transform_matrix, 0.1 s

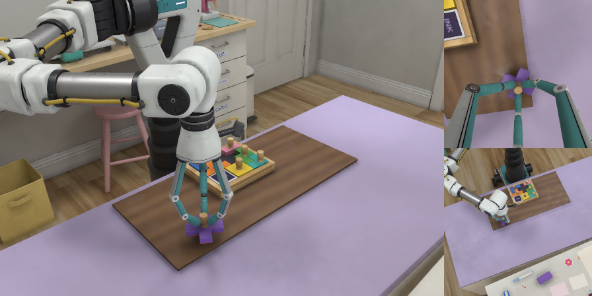R 560 -252 63, 0 0 -100, 79 -61 0, 15, tips 0 -13 200, 11 7 200, -13 8 199. Camera 1094 -602 590, -69 52 -51, 62 79 -4
matrix: 0.613 0.790 0.001 0.560 0.790 -0.613 -0.003 -0.252 -0.002 0.003 -1.000 0.063; gripper: 0.015; thumb: 0.000 -0.013 0.200; index: 0.011 0.007 0.200; middle: -0.013 0.008 0.199

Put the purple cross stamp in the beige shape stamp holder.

matrix: 0.785 0.619 0.000 0.516 0.619 -0.785 -0.003 -0.203 -0.002 0.002 -1.000 0.088; gripper: 0.000; thumb: 0.000 -0.004 0.196; index: -0.002 -0.002 0.194; middle: -0.001 0.000 0.195
